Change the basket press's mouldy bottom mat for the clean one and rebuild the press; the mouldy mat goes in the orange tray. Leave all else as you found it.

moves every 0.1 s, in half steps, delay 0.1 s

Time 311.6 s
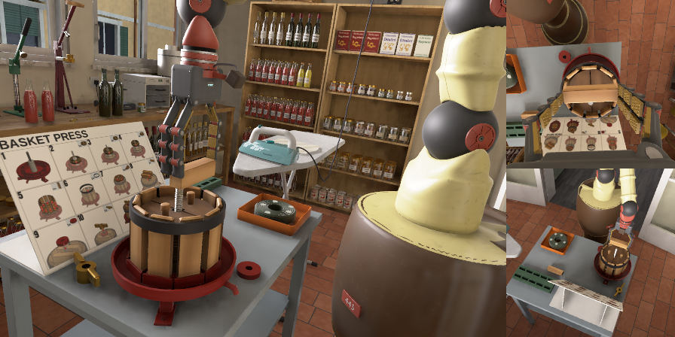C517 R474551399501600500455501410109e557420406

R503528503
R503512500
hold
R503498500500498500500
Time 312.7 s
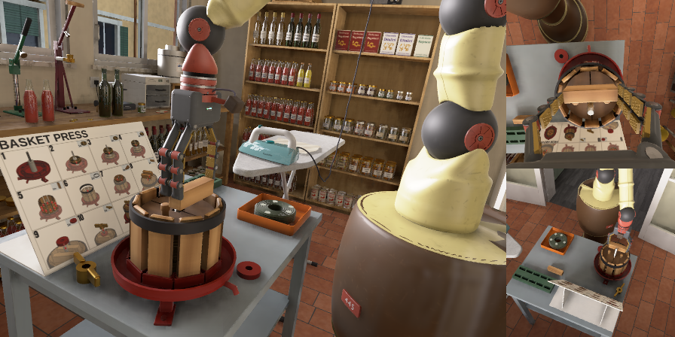C517 R474557399500600500456500410109e555421406

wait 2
R501496501
R498496504
R495498507
R494498505
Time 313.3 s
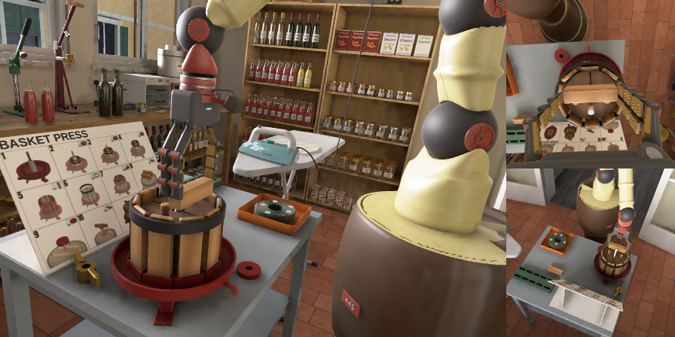C517 R473557400500600500456500410109e555421407

R496498504
R498498504
R501504501
R503506500
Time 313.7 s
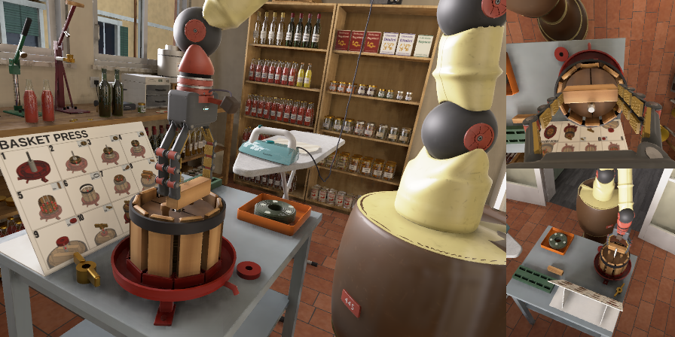C517 R472558401500600500456500410109e554422407

R503508500
R503508500
R503510500
R503508500
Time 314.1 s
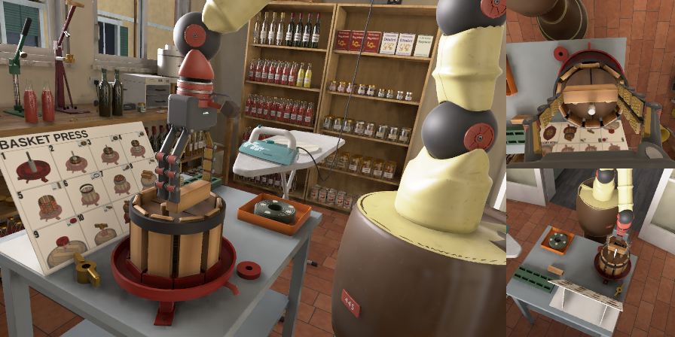C517 R472560401500600500456500410109e552423407

R501508501
R501508501
R501508501
R503506500
